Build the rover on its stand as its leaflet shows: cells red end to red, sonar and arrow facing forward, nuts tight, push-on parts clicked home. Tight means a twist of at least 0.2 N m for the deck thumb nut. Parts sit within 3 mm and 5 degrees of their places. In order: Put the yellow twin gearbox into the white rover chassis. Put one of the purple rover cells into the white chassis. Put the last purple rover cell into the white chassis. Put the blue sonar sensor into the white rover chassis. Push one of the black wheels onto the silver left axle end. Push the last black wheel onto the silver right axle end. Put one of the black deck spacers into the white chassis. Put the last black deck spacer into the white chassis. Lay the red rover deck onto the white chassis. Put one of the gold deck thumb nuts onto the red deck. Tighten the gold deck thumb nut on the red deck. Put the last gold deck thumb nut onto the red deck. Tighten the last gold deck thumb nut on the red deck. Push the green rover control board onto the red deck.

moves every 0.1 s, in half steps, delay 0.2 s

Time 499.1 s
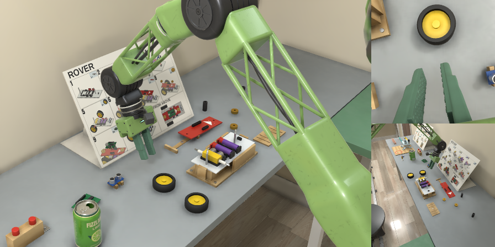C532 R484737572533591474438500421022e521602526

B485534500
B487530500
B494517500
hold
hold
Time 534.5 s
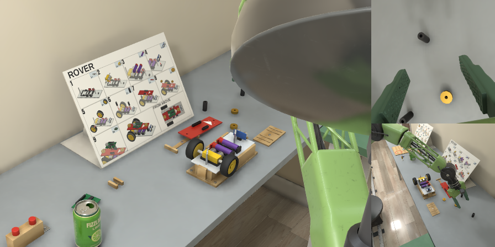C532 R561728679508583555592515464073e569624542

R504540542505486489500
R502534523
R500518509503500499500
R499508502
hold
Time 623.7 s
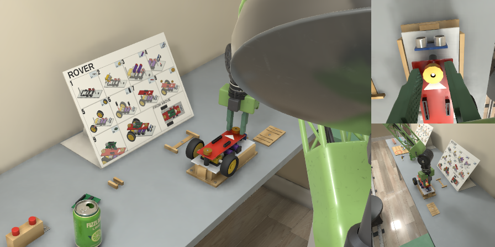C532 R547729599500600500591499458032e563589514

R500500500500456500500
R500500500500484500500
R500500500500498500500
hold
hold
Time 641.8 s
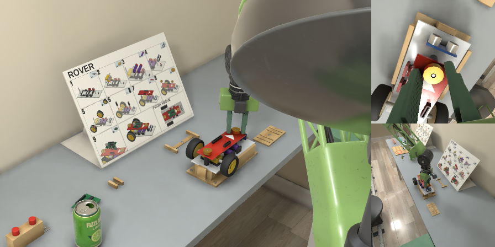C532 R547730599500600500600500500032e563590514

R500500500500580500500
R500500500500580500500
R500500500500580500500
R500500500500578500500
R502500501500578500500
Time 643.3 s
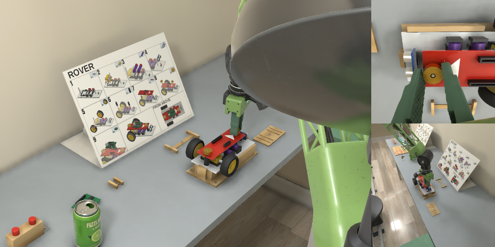C532 R547730599500600500453500412024e563590515

R501498498500580500500
R500498500498580499500
R500498500498580499500
R500498500500580500500
R501498498501580498500
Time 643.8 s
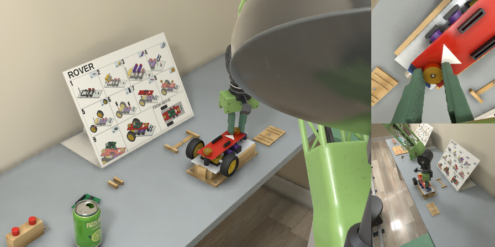C532 R547730599500600499405500468024e563590515

R500500500500580500500
R500500500500578500500
R500498500498578499500
R500498500498580499500
R501498498501580498500
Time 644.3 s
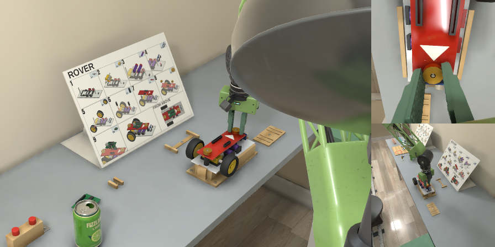C532 R547730599499600500409500542024e563590515

R501498498501580498500
R500498500500580500500
R500498500498580499500
R500498500498580499500
R500498500500580500500
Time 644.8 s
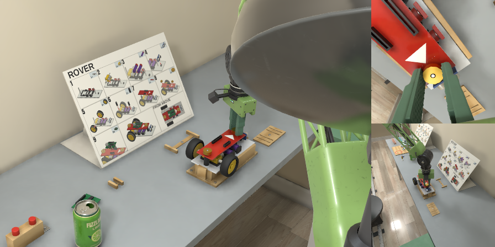C532 R547730599500600500463500593024e563590514

R500498500500578500500
R500498500500578500500
R500498500500580500500
R501498498500580500500
R500498500498580499500
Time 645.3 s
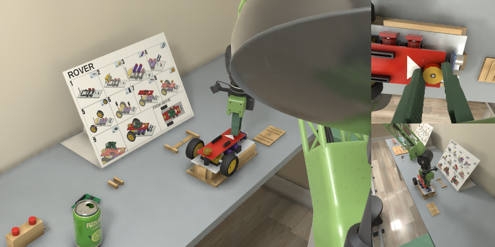C532 R547730599500600500536500593024e563590514

R500498500498580499500
R500498500500574500500
R500498500500546500500
R500498500500516500500
hold
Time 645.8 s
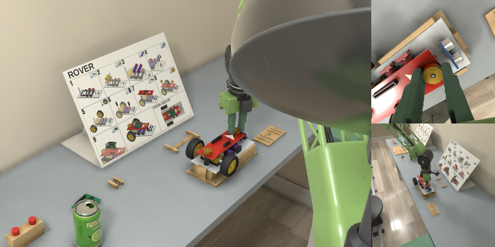C532 R547730599500600500590500544024e563590515

hold
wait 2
R500496500
hold
hold
R500496500499466502510
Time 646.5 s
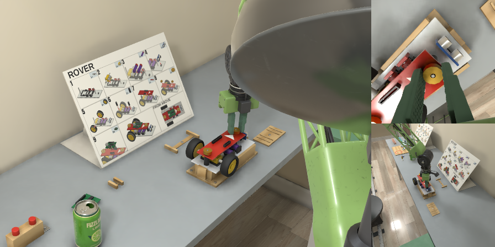C532 R547730599500600500593500538024e563590515

R500498500499432502507
R500498500500422500500
R500500500500420500500
R500500500500420500500
R500500500500420500500
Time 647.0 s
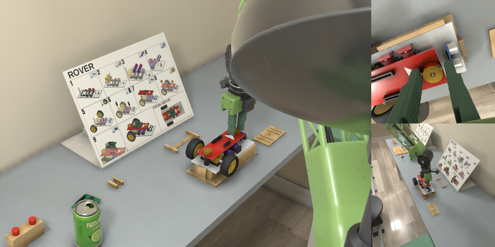C532 R547730599500600500565500576031e563589514

R500500500498420499500
R501500498498420499500
R500502500500420500500
R500500500499420502500
R500500500499420502500
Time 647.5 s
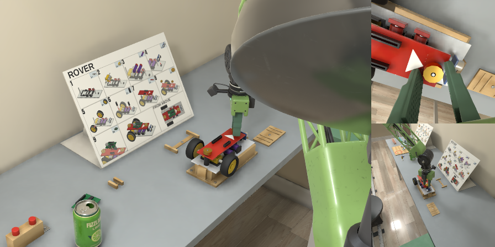C532 R547730599501600499495501600031e563590514

R500500500500422500500
R500500500500422500500
R500500500500420500500
R502500501500420500500
R500500500500420500500
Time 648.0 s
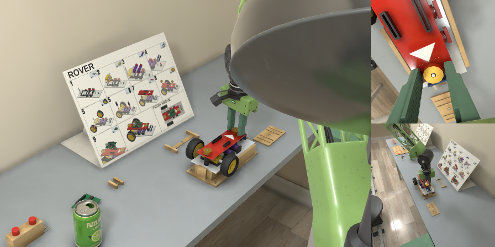C532 R547730599500600499428501569031e563590514

R500500500500420500500
R500500500500420500500
R500500500500420500500
R500500500500420500500
R500500500500420500500
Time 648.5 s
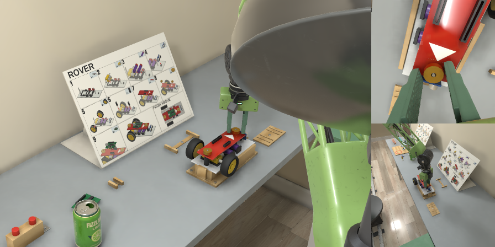C532 R547730599501600500400501500031e563590514

R500500500500420500500
R500500500498420499500
R500498500498422499500
R500500500500422500500
R500500500500420500500
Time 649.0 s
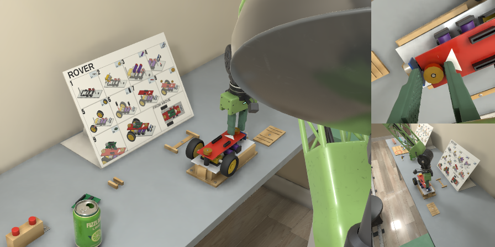C532 R547730599501600500428500431031e563590514

R500500500500420500500
R500500500499420502500
R500500500499420502500
R500500500500420500500
R500500500500420500500
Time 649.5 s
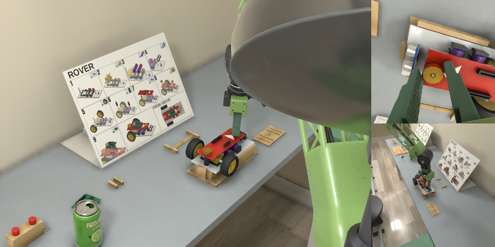C532 R547730599500600500495500400031e563589514

R500500500500420500500
R500500500500420500500
R500500500500430500500
R500500500500462500500
hold
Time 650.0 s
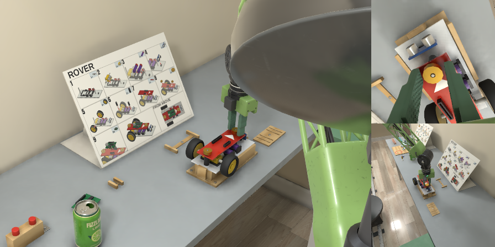C532 R547730599500600500564500423031e563590514

hold
R500500500500500500500
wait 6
R500502500500534500468
R500502500500566500500
R500500500500578500500
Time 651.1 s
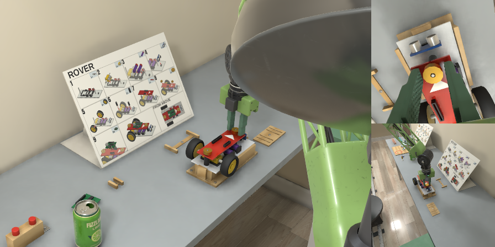C532 R547730599500600500572500431031e563590514

R500498500500580500500
R500498500500580500500
R500498500500578500500
R500498500500578500500
R500498500500580500500
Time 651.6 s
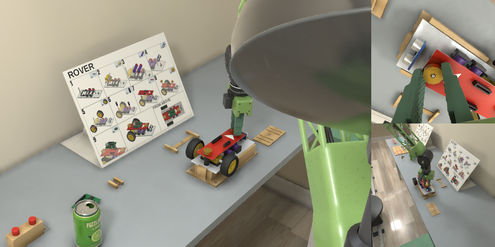C532 R547730599500600500510500401024e563590515

R500498500500580500500
R500498500500580500500
R500498500501580498500
R500498500501578498500
R500498500500578500500
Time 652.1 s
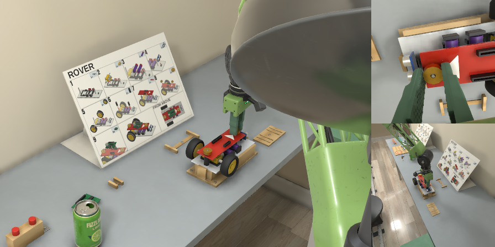C532 R547730599500600500440500420024e563590515

R502500501500580500500
R502498501500580500500
R500498500500580500500
R500498500501580498500
R500498500501582498500
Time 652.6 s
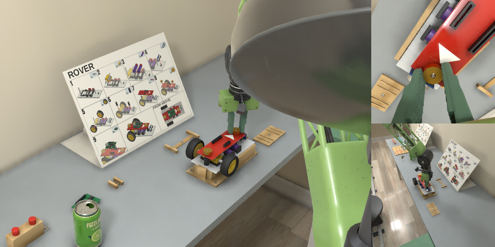C532 R547730599500600500401500483024e563590515

R503498499500582500500
R503498499500582500500
R500498500500582500500
R500498500500582500500
R500498500500580500500
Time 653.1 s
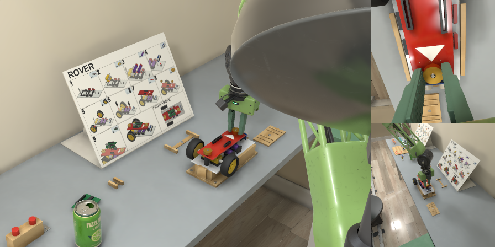C532 R547730599500600500418500557024e563590514

R500498500500552500500
R500498500500520500500
hold
hold
hold
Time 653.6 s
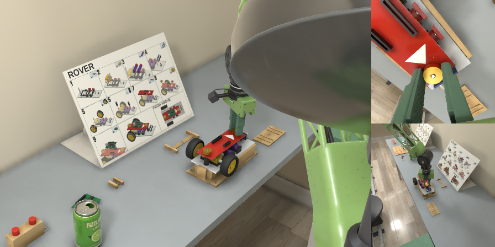C532 R547730599500600500458500591024e563590514

hold
hold
R500496500
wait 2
R500496500498530499500
R500496500498558499500
R500496500500570500500
R500496500500572500500
R500496500500572500500
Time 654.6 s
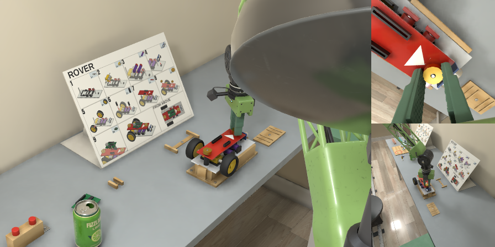C532 R547730599500600499478501598024e563590515

R500498500500566500500
R500498500500542500500
hold
hold
hold
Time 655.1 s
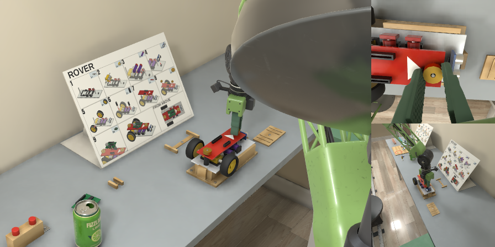C532 R547730599500600499535501594024e563590515

R500498500500530500500
R500498500500558500500
R500498500500570500500
R500500500500572500500
R501500498500572500500
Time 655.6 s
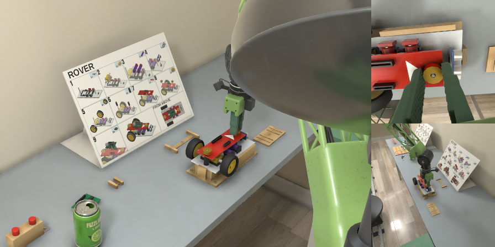C532 R546730599500600499553501585025e563590514

R501500498498564499500
R500498500498542499500
hold
hold
hold
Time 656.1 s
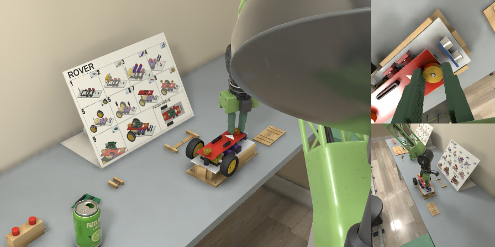C532 R547730599500600499590501543025e563590515

R500498500502502501526
hold
hold
hold
hold
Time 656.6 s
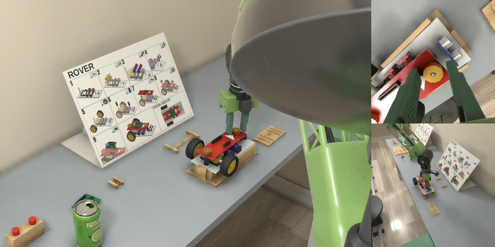C532 R547729599499600500591501541043e563589514

hold
R500492500
R500474500
R485456490504494502500
R460444478511488510500
R430450461519482516500
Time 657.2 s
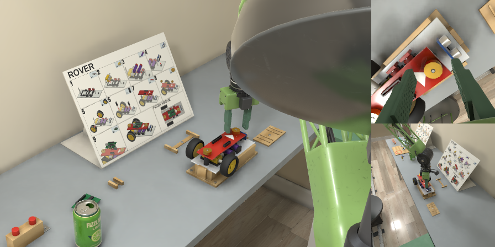C532 R546726599499600500591501541051e564588513

R406468447522478518500
R391488435521478517500
R390500433518480518500
R396508435518482518500
R402514441517484515500
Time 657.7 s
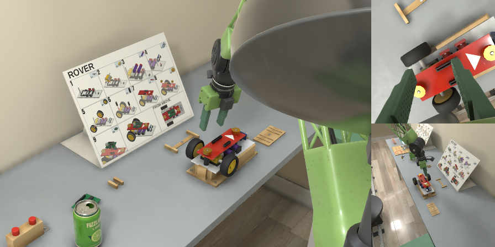C532 R523717585484597516582504557051e558576497

R411516445513486513500
R425514454510488512500
R438514463509490509500
R447512467509490509500
R451512469507492508500
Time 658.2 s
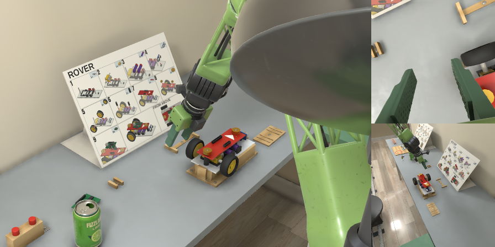C532 R500721571470592525573505568051e548572489

R458512473506492505500
R459512475506492505500
R461512476505494507500
R461512476505494507500
R462514477506494505500
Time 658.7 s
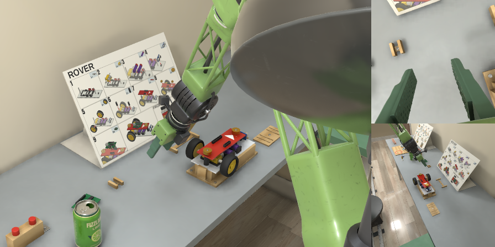C532 R488724563463588529567504574051e541573486

R462514477506494505500
R459514475508492506500
R456518472508492506500
R452522467509490509500
R442526465511488510500
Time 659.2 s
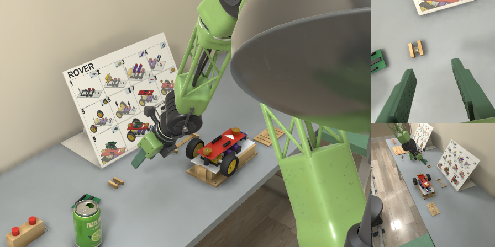C532 R477728556456584532562503578051e534574486

R438532463511488510500
R443530463509492509500
R455522469506496505500
R474512480
hold
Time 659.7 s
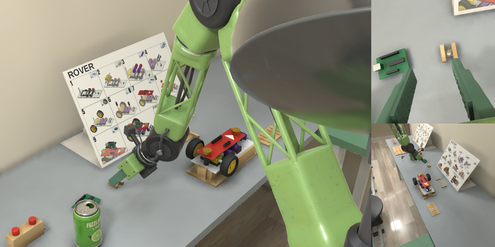C532 R462735546447577535555500583051e523580487

hold
R500500500
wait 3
R500502500
hold
hold
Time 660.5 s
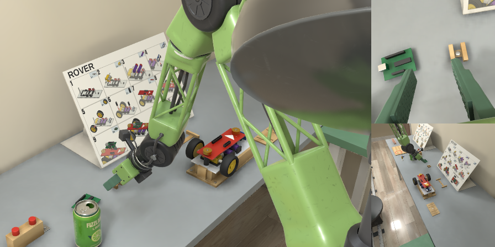C532 R460736545447577535555500584051e520581486

hold
B500500502
B500500513
B500500527
B500500534
B500500527
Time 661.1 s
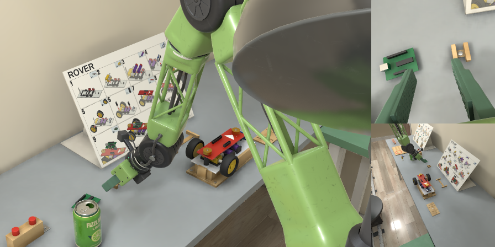C532 R457737543446577534554500584051e518581485

hold
hold
hold
R500500500500498500500
hold
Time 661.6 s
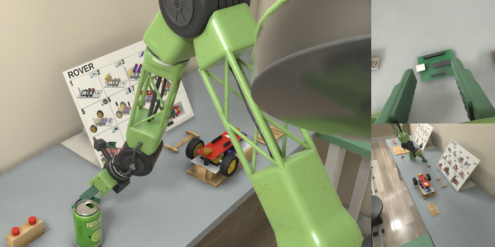C532 R446737533444577530547500588051e511581480

R500500500
hold
hold
R496508503500500500529
R491516505
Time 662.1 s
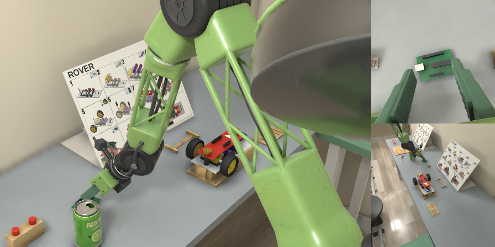C532 R446737533444577530547500588051e511581480

R486526506
R486530506502500501500
R486530506
R488526507
R490522506
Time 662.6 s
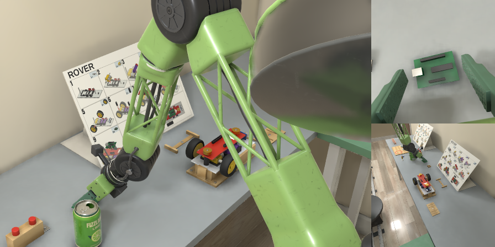C532 R443743534443577530547500588080e507586483

R491518505
R495508502
hold
hold
hold
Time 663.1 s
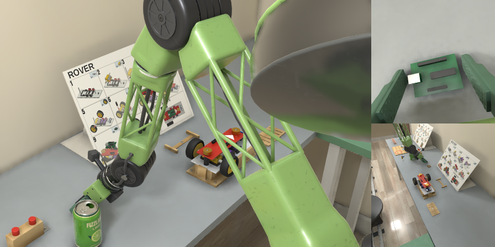C532 R440747535443577530547500588080e504590485

R500500500500500500460
R500500500500500500460
R500500500500500500460
R500500500500500500460
R500500500500500500490
R500500500500500500490
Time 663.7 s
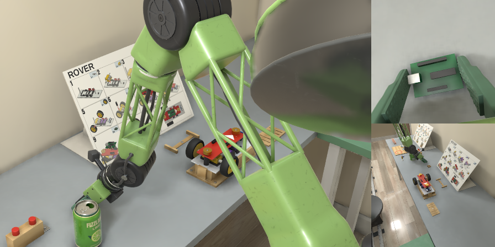C532 R441747535443577530547500588067e504590486

R502490501500500500490
R504476502
R519460512500502500500
R543452526500504500500
R570450539500504500500
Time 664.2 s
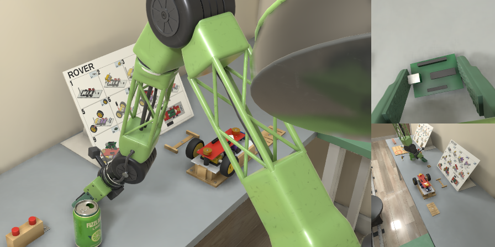C532 R441743536443577530547500588066e505588484

R588454548498506499500
R600460554498506499500
R603464558500506500500
R603468558500506500500
R603468558500504500500
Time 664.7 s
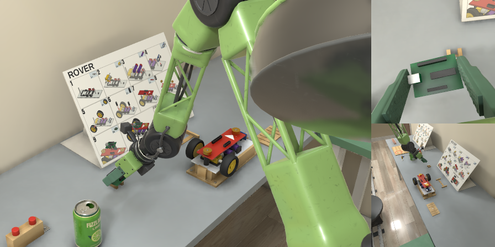C532 R463731548445577533551500586066e523579485

R603470558500504500500
R603474558500506500500
R603474558501506498500
R605474558501506498500
R605476558498506499500
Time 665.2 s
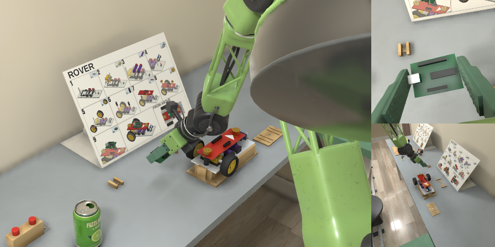C532 R491723564446577535555500583066e544573490

R605480558498506499500
R603484558500506500500
R600488556500506500500
R588500548501506498500
R568514538501506498500
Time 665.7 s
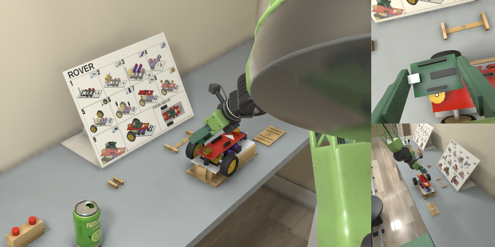C532 R520718579448577537559501580066e564572493

R544524524
R519528512
R504520502
R500510500
hold
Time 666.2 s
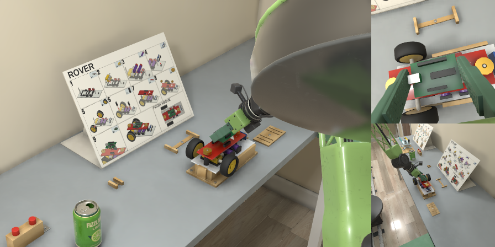C532 R533722587450577539562500579066e572575500

hold
hold
R498504499502502501500
R497506501
R497506501
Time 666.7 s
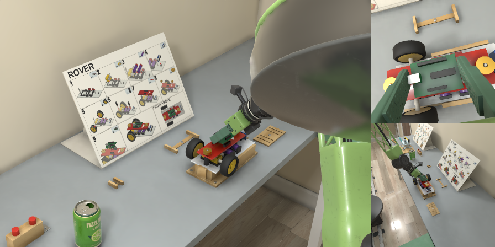C532 R533723587450577539562500578066e572576501

R500506500
R500508500
R500508500
R500506500
hold
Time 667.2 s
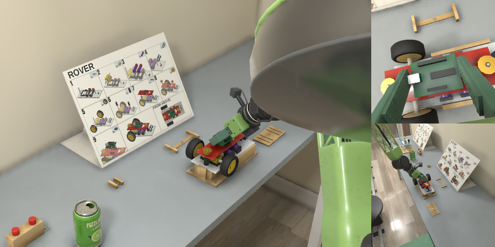C532 R533725587450577540562500578066e572577502

hold
hold
R500504500
R500510500
R500512500
R500514500
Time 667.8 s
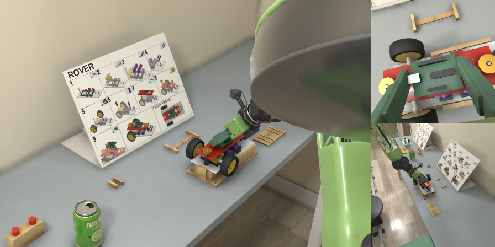C532 R533726587450577540563500578066e572578502

R500516500
R500514500498500499500
R498508499
R498502499
hold
hold
